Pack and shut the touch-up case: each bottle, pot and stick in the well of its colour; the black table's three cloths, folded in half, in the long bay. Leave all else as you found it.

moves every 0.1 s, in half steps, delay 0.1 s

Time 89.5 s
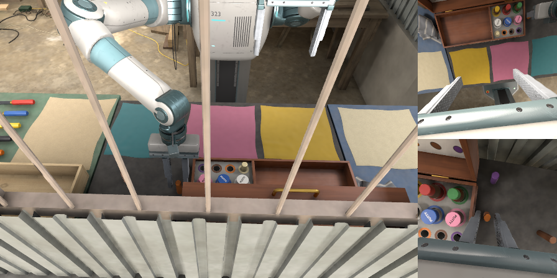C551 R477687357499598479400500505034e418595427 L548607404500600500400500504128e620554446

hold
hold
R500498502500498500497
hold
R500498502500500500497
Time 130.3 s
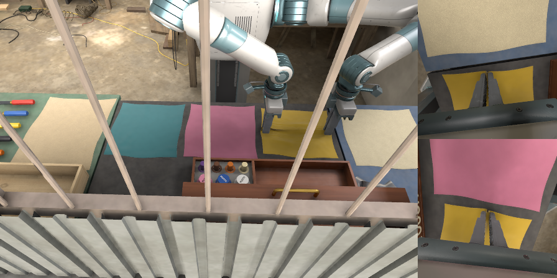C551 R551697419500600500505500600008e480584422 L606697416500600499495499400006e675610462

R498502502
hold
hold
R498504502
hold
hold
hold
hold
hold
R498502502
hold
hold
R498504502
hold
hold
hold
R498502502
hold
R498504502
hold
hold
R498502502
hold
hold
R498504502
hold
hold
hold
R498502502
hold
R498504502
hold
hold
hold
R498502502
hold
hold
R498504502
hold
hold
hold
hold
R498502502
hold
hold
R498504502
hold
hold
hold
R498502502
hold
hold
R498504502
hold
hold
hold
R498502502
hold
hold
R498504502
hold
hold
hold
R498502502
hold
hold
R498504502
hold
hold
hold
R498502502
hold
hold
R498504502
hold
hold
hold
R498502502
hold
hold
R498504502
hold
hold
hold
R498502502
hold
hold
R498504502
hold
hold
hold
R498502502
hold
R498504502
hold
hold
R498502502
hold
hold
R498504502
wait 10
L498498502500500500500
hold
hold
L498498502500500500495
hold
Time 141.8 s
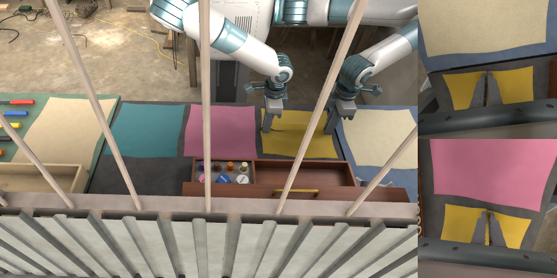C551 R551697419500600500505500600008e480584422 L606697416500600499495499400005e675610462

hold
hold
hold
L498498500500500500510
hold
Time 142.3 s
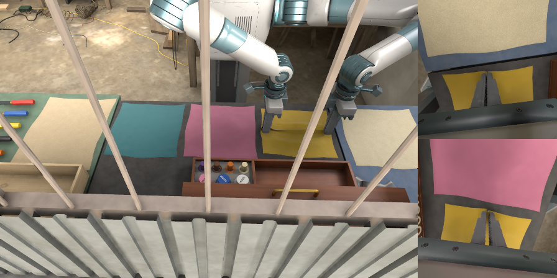C551 R551697419500600500505500600008e480584422 L606697416500600499495499400007e675610462

hold
hold
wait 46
L498498502500500500494
L498498502500500500494
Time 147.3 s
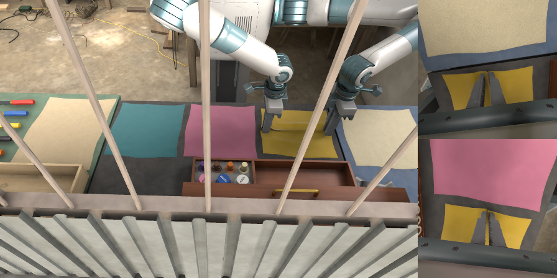C551 R551697419500600500505500600008e480584422 L606697416500600500495500400007e675610462

L498498502500500500495
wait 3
R498498502 L500496502
R498492502 L500492502
R498480500 L501482504
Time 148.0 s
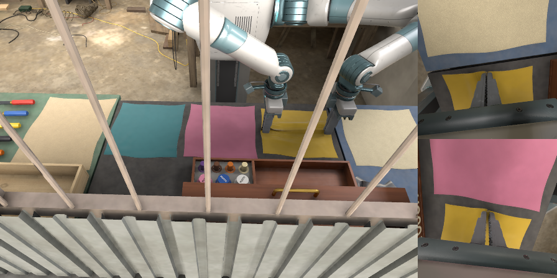C551 R551697419500600500505500600008e480584422 L606697416500600500495500400002e675610462

R498466500 L499468504
R498450500 L499452504
R498438502 L498438502
R498426502 L498426502
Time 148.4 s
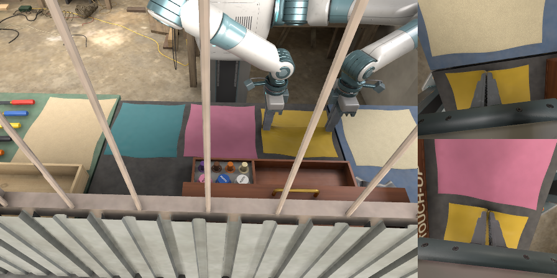C551 R551692419500600500505500600007e478582423 L607692416500600499495499400002e676609463

R498418500 L498418502e496468509
R498414500 L498414502
R498412500 L496412503
R498410500 L498410502
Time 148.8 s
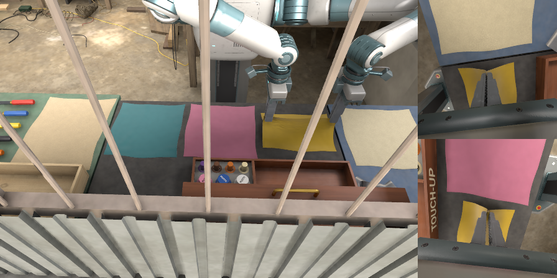C551 R551680419500600500505500600007e475577426 L607680416500600499495499400002e676605465

R498410500e484462523 L496410503
R497410496 L498410498
R497412492498500500500 L497412492e486458501
R496414480 L494416481498500498500e482458493
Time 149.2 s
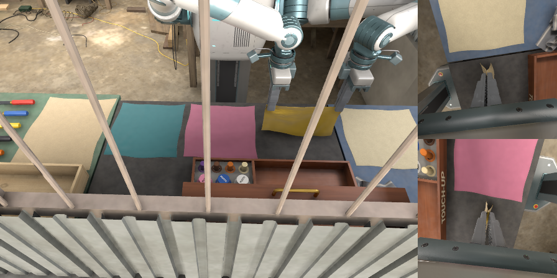C551 R551666418500600500505500600007e472570429 L606666416500600499495499400002e675600466

R494422467496500499500 L494420469e479458488
R491432451494500499500 L491432453494500499500
R490444437490500500500 L491444439492500499500
R488460425490500500500 L489460427490500500500
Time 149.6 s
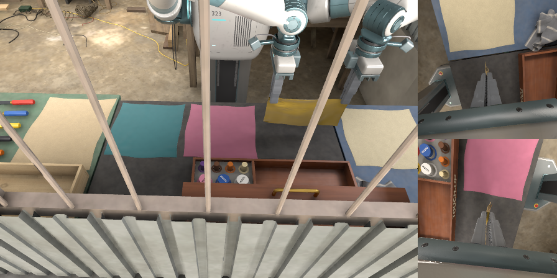C551 R551655413500600498504502600007e470566432 L606655411500600498495498400002e672594465

R487474417488502500500 L489474419488500500500
R486486413488502500500 L488484413488500500500e471486463
R486492411488500500500 L488492411488500500500e468488461
R488496411486500501500 L488496411486500501500e468490461
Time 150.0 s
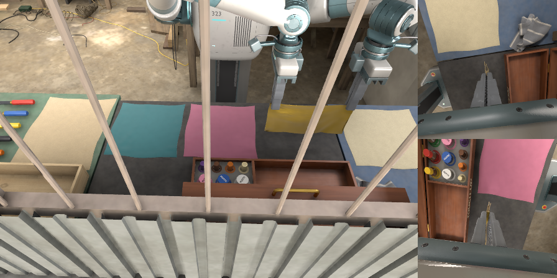C551 R549651400500600493505507600007e469567431 L604651398500600493495493400002e668591460

R488496413486500501500 L488498411486500501500e468492461
R488498411486500503500 L488496411486500501500
R486498413488500500500 L488498411486500501500
R486500411488500500500 L488498411486500501500
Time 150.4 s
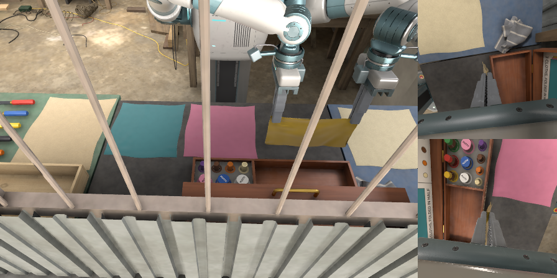C551 R548651386500599486505514599007e470570430 L603651384499599487495487401002e663589454

R486498411488500500500e516522487 L488498411486500501500
R486498411486500501500 L486498411486500501500
R488498411486500501500 L488496411488500500500
R488498413486500501500 L488498411488500500500
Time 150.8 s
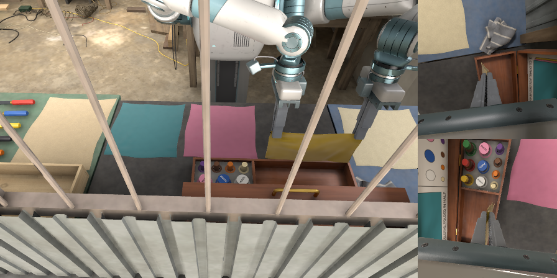C551 R546651373499598481505519598008e472573428 L601651370499598480495480402002e658589448

R486498411486500501500 L488498411488500500500e460500457
R486498411486500501500 L488498411486500499500
R486500413486500501500 L488498413486500499500
R489506419488500500500 L488506421486500501500
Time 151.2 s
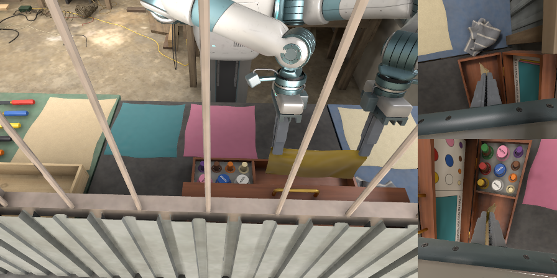C551 R544651359499597474504526597008e474577425 L599651356499597475495475403002e652589442

R491516428488500500500 L491516428486500501500
R492526443490500500500 L493524442488500500500
R494528458490500500500 L494528458490500500500
R495524472 L495524472
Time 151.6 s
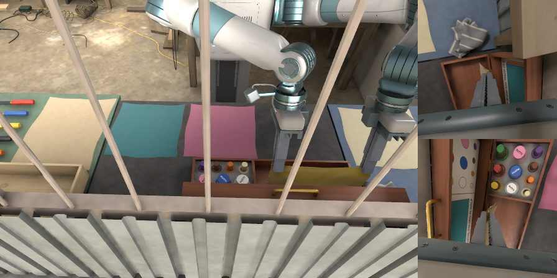C551 R543654347499595469504531595008e477582423 L598654345498595469495469405002e648591437

R497518484494500501500 L495518485
L497510492496500501500
hold
hold
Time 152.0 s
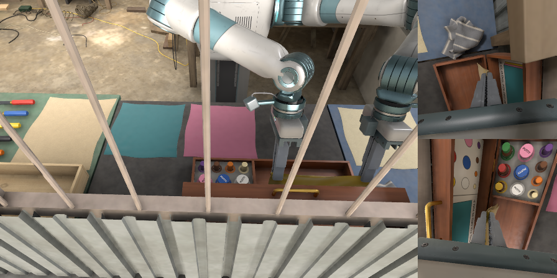C551 R543657344498594466504534594008e478584422 L598657342498594467495467406002e647593435

L498498502
hold
hold
hold
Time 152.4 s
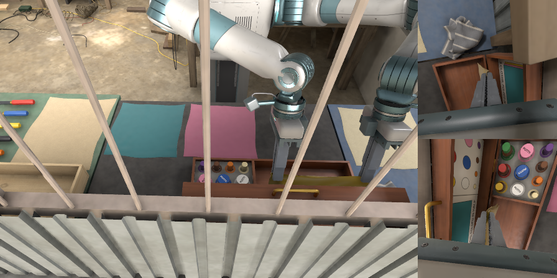C551 R543657344498594466504534594008e478584422 L598657342498594466495466406002e647594435

hold
hold
hold
hold
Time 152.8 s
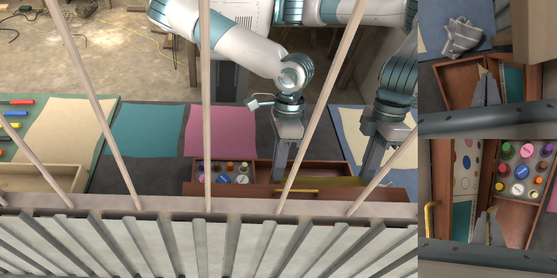C551 R543657344498594466504534594008e478584422 L598657342498594466495466406002e647594435

R498502500 L498500500
R498504498 L498504498
R497512494 L497510494
R496518491 L498516490
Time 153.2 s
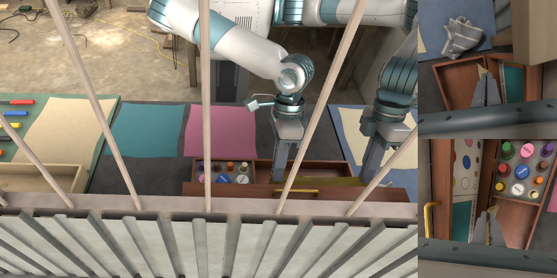C551 R543657344498594466504534594008e478585422 L598658342498594466496466406002e647594435

R497526486 L497524486
R497530484 L497530484
R497532484498502498500 L497532482
R497534486 L497532484498498498500
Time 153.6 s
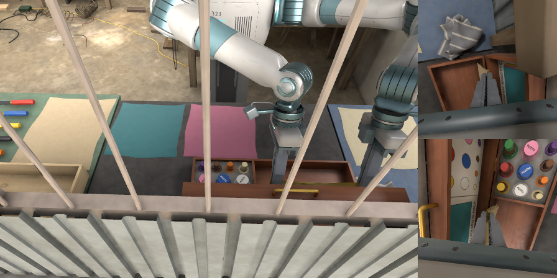C551 R542661342498594466504534594008e479588420 L597662339498594466495466406002e646596433

R497534496 L497532494
R499532508 L498530509e502510498
R500528522 L498528523e509508504
R500524533502500500500 L500524533500500500500e514506510
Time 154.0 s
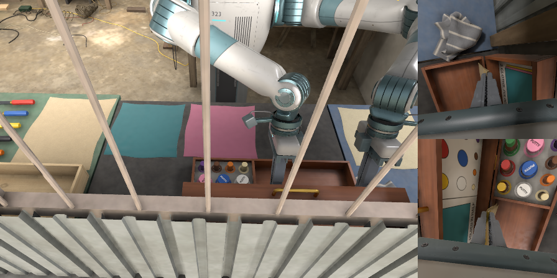C551 R542667341498594465505535594008e479591419 L597667338499594466496466406002e646598432

R499522537 L501522536
R499522537e494496501 L501522536502500502500
R499524537504500499500 L501524536504500501500
R501526536 L499526537
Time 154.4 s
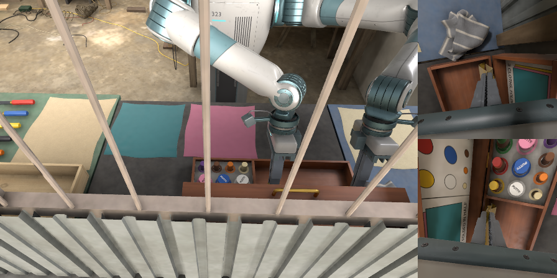C551 R543671346498594466505534594008e477590419 L598671343499594466496466406002e649598434

R501526536504500499500 L501526536504500499500
R501528536504500499500 L498528535504500499500
R498528535504500499500 L498528535
R498530535504500499500 L500530533504500499500
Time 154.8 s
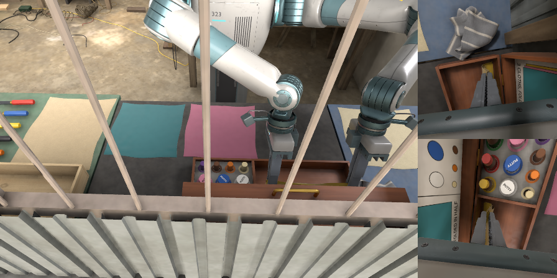C551 R543675351499595468505532595008e476589420 L598675348499595468496468405002e651600436

R500532533 L500530533
R500530533504500499500 L500530533504500499500
R500530533 L500530533
R500530533504500499500 L500530533504500499500
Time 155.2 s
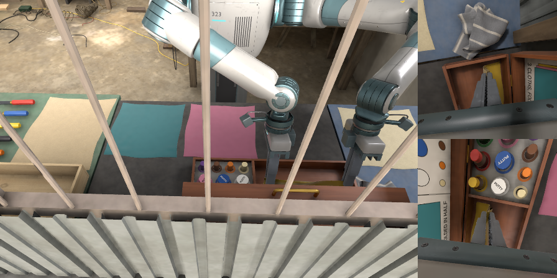C551 R543680355499595470505530595008e475589419 L598680353499595470496470405002e653602437

R500530533504500499500 L500530533
R500530533504500499500 L500530533504500501500
R500530533504500499500 L500530533504500501500
R500532533504500499500 L500530533e507508503
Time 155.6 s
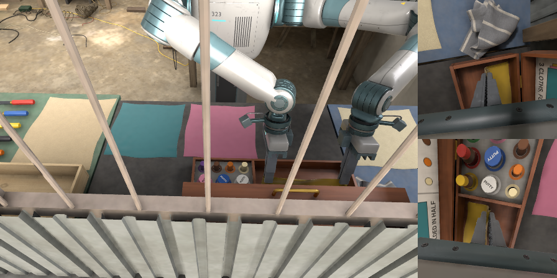C551 R544685360499596472505528596008e474590419 L598685358499596472496472404002e655604438

R500532531504500501500 L500530531504500499500e504508501
R500530531 L500528531
R500526531 L500526531
R501522528502500500500 L499520529502500500500
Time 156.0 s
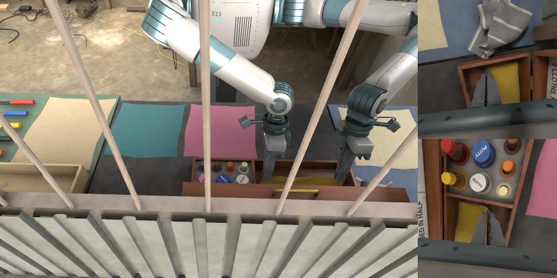C551 R544690365499596474505526596008e474592418 L598690362499596473496473404002e657605439

R500516524 L498514523
R499510518 L499508516
L498506511
L499502506
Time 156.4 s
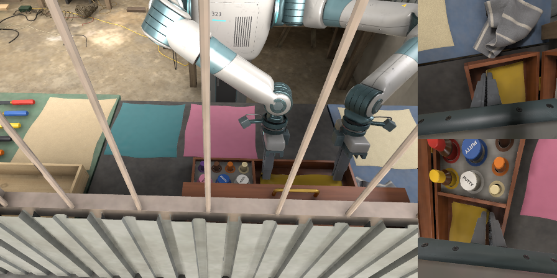C551 R544693368499597474505526597008e474592418 L599693365499597474496474403002e658606440

hold
hold
R498498502500500500511 L498498502500500500516
hold
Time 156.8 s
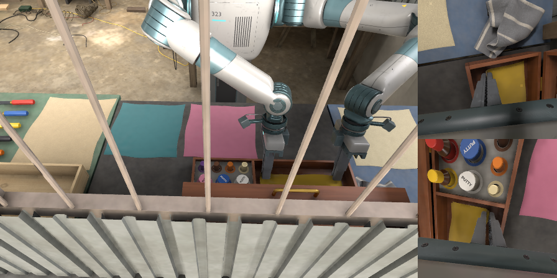C551 R544693368499597474505526597015e474592418 L599693366499597474496474403002e659606440

hold
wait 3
R498492502 L498492502
R499488504 L499486504
R497476507 L499474506
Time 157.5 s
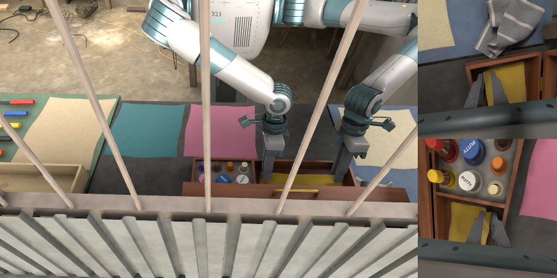C551 R544693368499597475505525597019e474592418 L599693366499597474496474403018e659606440

R498466509 L500464510
R496454513e496472511 L498452513
R497444515502498500506 L499442516502502500507
R495436519504498499500 L495438519506502499500
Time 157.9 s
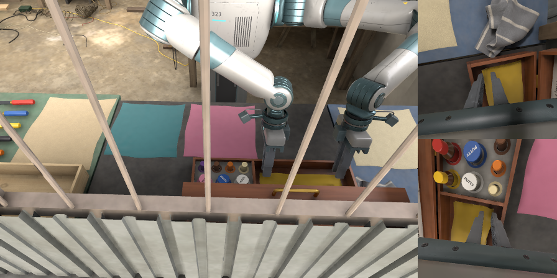C551 R544688369499597474505526597019e473590419 L599688367499597474496474403018e659605442

R494436521508498501504 L496436521510502498508
R492440522510500500500 L494442521512500498500
R493450520512500500500 L493448520512500500500e485472497
R495462515 L495460515
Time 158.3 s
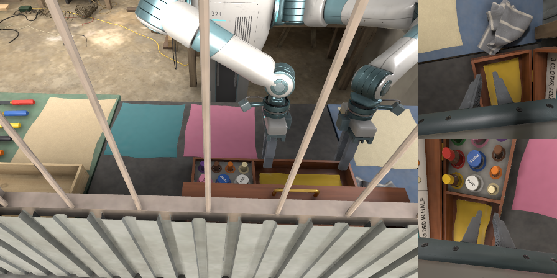C551 R543679372499598478504522597029e471584421 L598679370499598479495479402028e659601443

R496472511508500499500 L496472511506500499500
L497482507504500499500
R497490505 L497490505502500500503
hold
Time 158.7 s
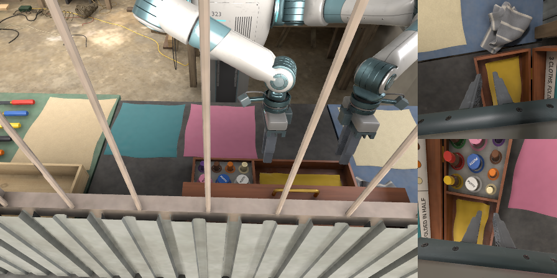C551 R543675374500598482504518598029e470583422 L598675371499598482495482402028e658598443

hold
hold
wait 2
R492498512500500500503 L492498512502500500500
R484498521502500500509 L482498522504500499506
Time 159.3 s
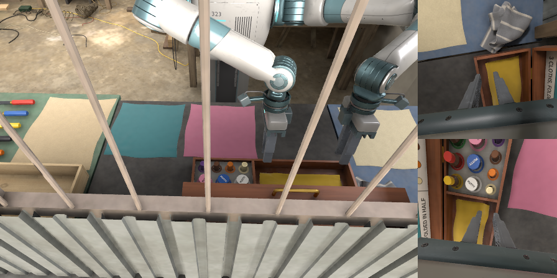C551 R543675374500598482504518598029e470583422 L598675371499598482495482402031e658597443

R467498543506500501500 L465498543506500499500
R450498562508500501506 L450498562508500499507
R432498582512500500500 L432498584512500498500
R418500596512500500500e418472517 L418500596514500499500
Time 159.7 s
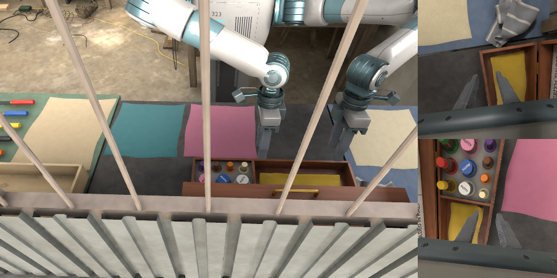C551 R538675380499599485504515599044e465581422 L593675377499599485495485401044e657597443

R404506599512500500500e408474519 L406506599514500499500e460476473
R396512596512500500503e402478522 L397512594512500500503
R391518591510500500500 L392516587510500500500
R386520586510500500500 L387520582508500501500
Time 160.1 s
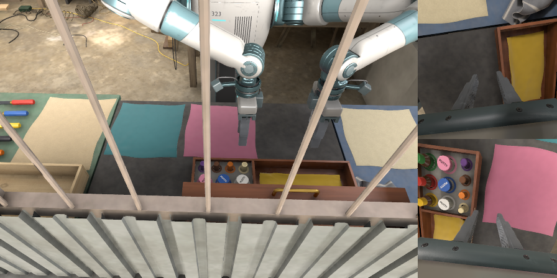C551 R524676394500600491504509599047e452577426 L579676392500600492495492400047e652593439

R385524582508500501500 L385522580508500501500
R383524580508500501500 L384524578506500501500e415486444
R385524580508502501500 L384524578506500501500e406484444
R385524580508500501503 L385524580506500501503
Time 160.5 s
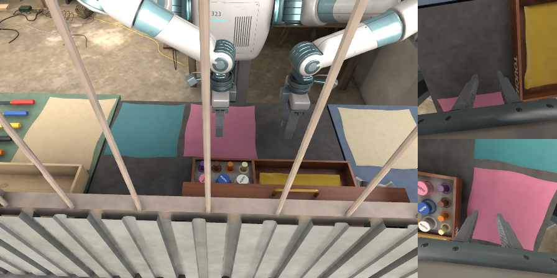C551 R507680406500600495504505600047e435575430 L562680403500600495495495400047e641590432

R387528582508500501500e396510541 L384528578506500501500
R390534577e402516540 L392534575506500501500
R412550563506500501500e425526526 L412550561506500501500
R437562546 L437562544
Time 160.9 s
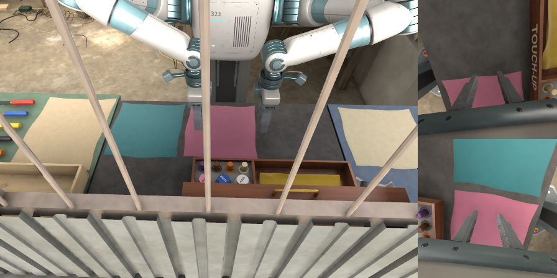C551 R489684418500600498504502600050e419576436 L544684415501600498495498400050e625588424

R464562527 L464562527
R484550513e485546482 L486552513
R495530507 L495532507
R501514504
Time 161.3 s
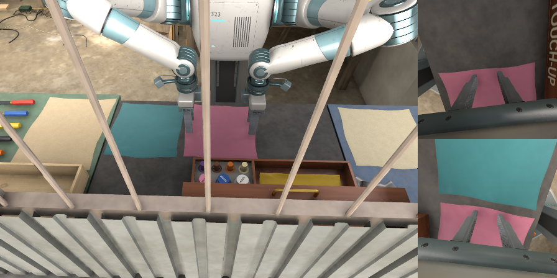C551 R483693422500600500504500600050e412582437 L538693419500600500495500400050e616592418

hold
hold
hold
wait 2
L502498500
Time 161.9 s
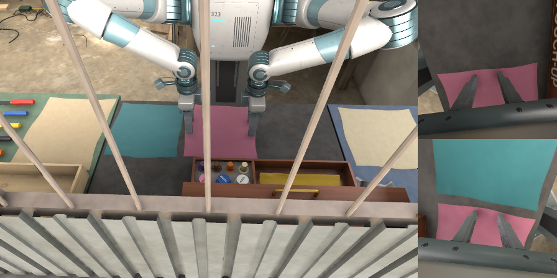C551 R483695423500600500504500600050e412584436 L538695419500600500495500400050e616594417

R502498502
hold
L502500502
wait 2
R500502500 L500500502
R500506500 L500504502
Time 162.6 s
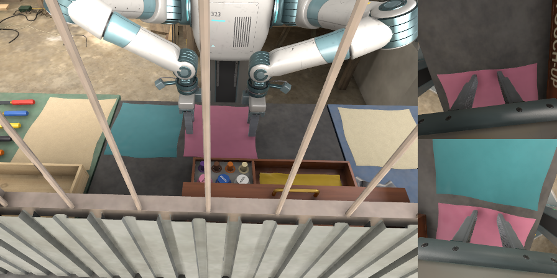C551 R483695423500600500504500600050e412584436 L538695419500600500495500400050e616594417

R500512502 L500510502
R500514502 L500512502
R500514502 L500512502
R500512502 L500508502
